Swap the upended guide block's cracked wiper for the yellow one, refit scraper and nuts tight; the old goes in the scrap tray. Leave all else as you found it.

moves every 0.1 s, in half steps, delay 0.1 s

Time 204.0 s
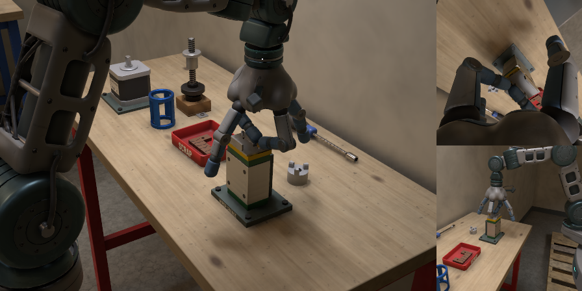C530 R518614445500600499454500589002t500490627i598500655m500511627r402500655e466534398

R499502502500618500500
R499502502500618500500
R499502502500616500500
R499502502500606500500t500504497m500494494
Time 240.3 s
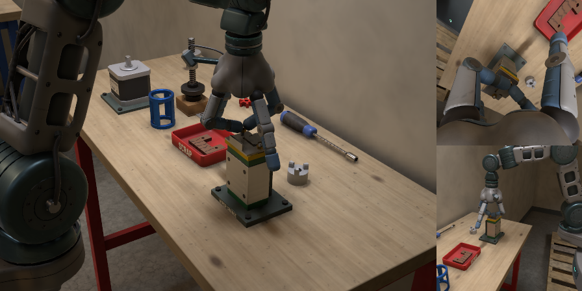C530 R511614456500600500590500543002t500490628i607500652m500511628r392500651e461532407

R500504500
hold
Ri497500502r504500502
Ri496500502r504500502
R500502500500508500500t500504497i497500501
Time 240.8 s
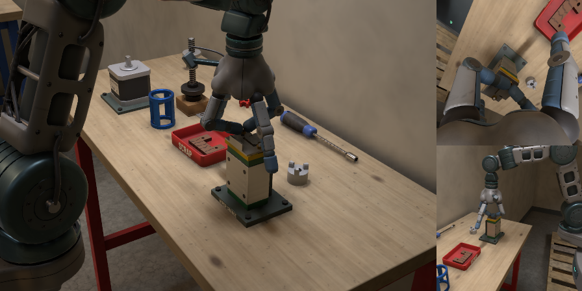C530 R511614456500600500590501543002t500490628i606500652m500511628r397500654e462532407

R500502500500548500500t500505496i499500500m500492493
R500502500500592500500t500505495i498500501r502500501
R500502500500614500500i495500502r502500501
R500502500501618498500
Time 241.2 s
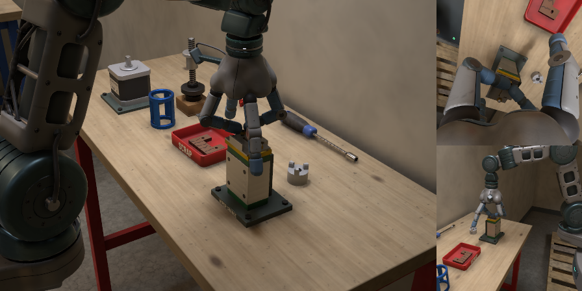C530 R511614456500600500600501509002t500490628i603500653m500511628r400500655e461532408

R500502500501618498500
R500502500500618500500
R500502500500618500500e496500507
R500502500500618500500
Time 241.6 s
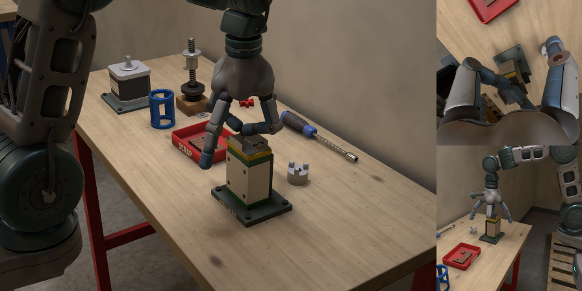C530 R511614456500600500570500429002t500490628i598500655m500511628r402500656e459531410

R500502500500616500500
R500502500500606500500t500504497m500494495r501500500
R501502498500558500500t500501499m500498498
R501502498500500500500t500499500m500501500r499500500
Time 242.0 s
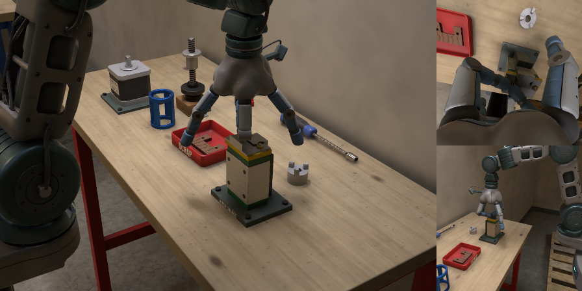C530 R511614456500600500487500401002t500490628i597500655m500511628r402500656e457531413

R501502498500442500500t500496500m500504500r499500500
R500502500500400500500
R500500500500384500500
R500500500500382500500i508500496r493500496
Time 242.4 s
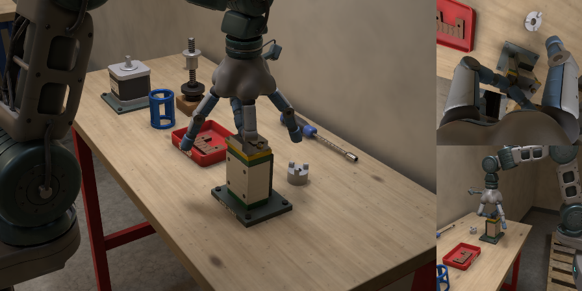C530 R511615456500600500525500403007t500487628i597500655m500513628r401500656e458531412

R500500500500382500500i514500492r486500492
R500500500500382500500i519500488r482500488
R500500500500382500500i517500489r482500487
R500500500500384500500t500505500i515500489m500495500r486500488
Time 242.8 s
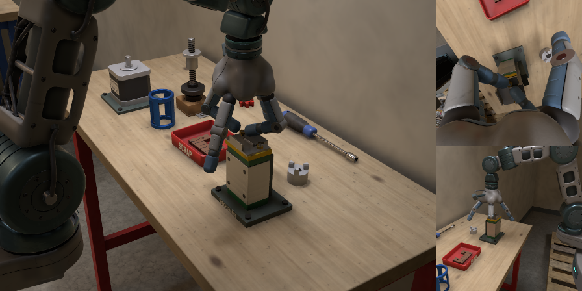C530 R511615456500600500595500469010t500486628i612500647m500514628r388500648e460532409

R500500500500394500500
R500500500500410500500t500505500m500495500r495500496
R500500500499450502500t500500499m500499499r498500499
R500502500499494502500t500501498i498500502m500498497r501500502
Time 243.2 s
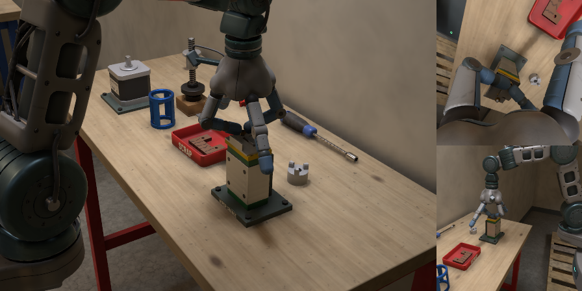C530 R511615456500600500594499535002t500490628i623500639m500511628r377500638e461532407

R500502500500548500500i496500504r506500505e503500499
R500500500500590500500t500503499i495500504m500497498r505500504
R500500500500612500500m500496498r505500504
R500500500500618500500t500503498i497500503m500496497r507500505
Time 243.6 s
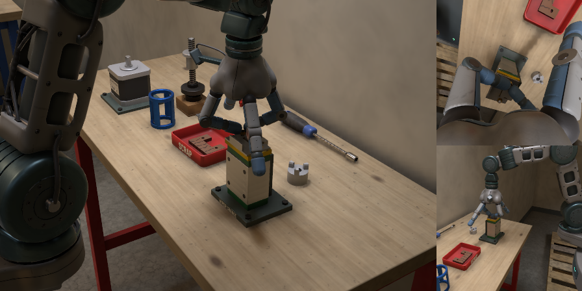C530 R511615456500600500600500498002t500490627i619500642m500511627r381500642e461532408

R502502501500618500500i493500505m500495496r507500505
R500502500500616500500t500503497i493500505m500494495r507500505
R500502500501616498500r506500504
R501502498500618500500t500504497i493500504m500493495r506500504
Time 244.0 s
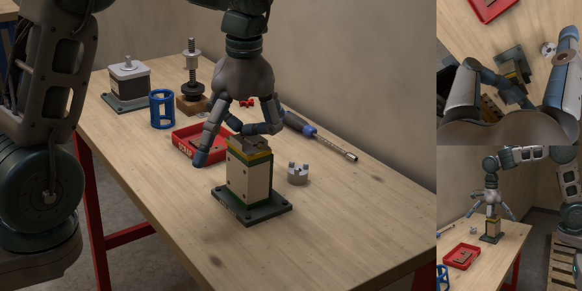C530 R511615456500600500562500421002t500490627i613500647m500511627r388500647e458531411

R501502498500618500500i493500505m500493494r506500504
R501502498500606500500t500503497i495500503m500495495
R501502498500558500500t500501499i501500499m500498499r499500499
R501502498500500500500t500499500i505500497m500501500r496500497
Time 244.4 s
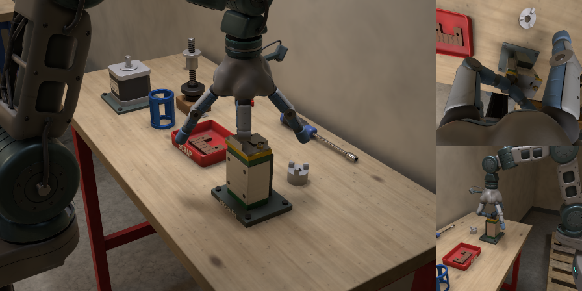C530 R511615457500600500492500400002t500490627i607500651m500511627r393500651e457531413

R500502500500440500500t500497500m500504500
R500500500500400500500t500496500e513502485
R500500500500384500500
R501500498500382500500i504500497r495500497
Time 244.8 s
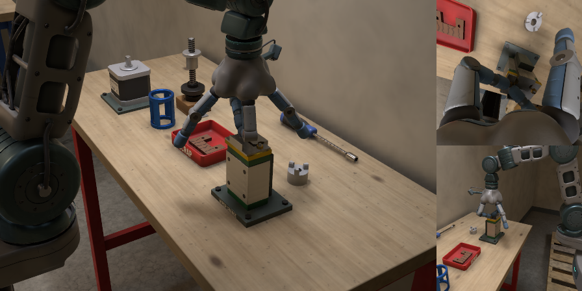C530 R511615457500600500525500403007t500487627i612500648m500513627r390500648e458531412

R500500500500382500500i508500494r491500494
R500500500500382500500i509500492r490500493
R500500500500382500500i508500493r492500493
R500500500500384500500t500505500i506500494m500495500r494500494
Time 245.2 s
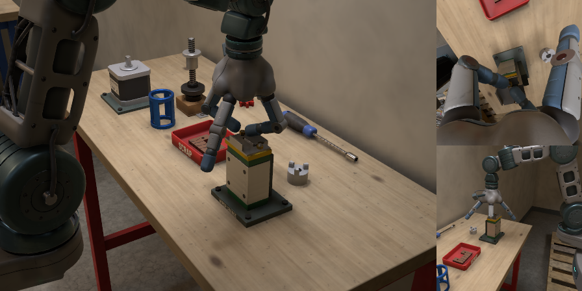C530 R511615456500600500595500469010t500486627i619500642m500515627r381500643e460531408

R500500500500394500500
R500500500500410500500t500505500m500495500
R500500500500446500500t500500499m500500499
Rt500501498i499500501m500498497r500500501
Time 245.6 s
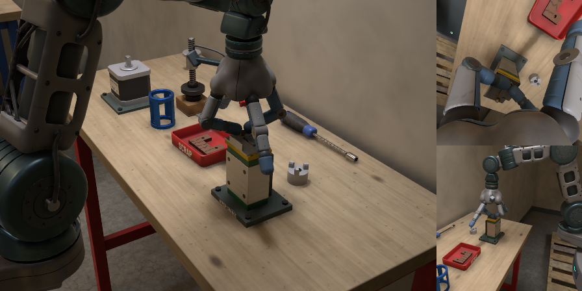C530 R511615456500600500594500535002t500490628i624500638m500511628r377500638e461532407

Ri497500503r501500502
Rt500502499i496500504m500497498r503500503
R500500500500508500500i495500504r507500506
R500500500500548500500i495500504m500496498
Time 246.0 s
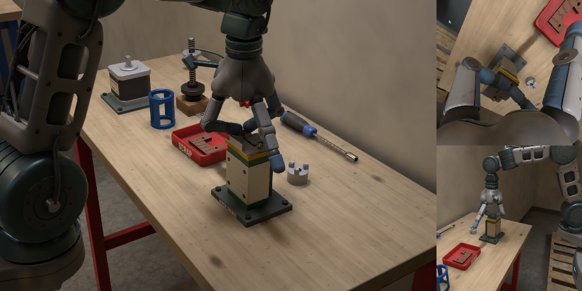C530 R511615456500600500591500542002t500490627i621500641m500511627r378500640e461532407

R500500500500594500500t500503498i495500504m500495497r507500505e499500504
R500500500500614500500i493500505m500495496r507500505
R500500500500616500500t500504497i493500505m500494495r507500505
R500500500500618500500i493500505r507500505
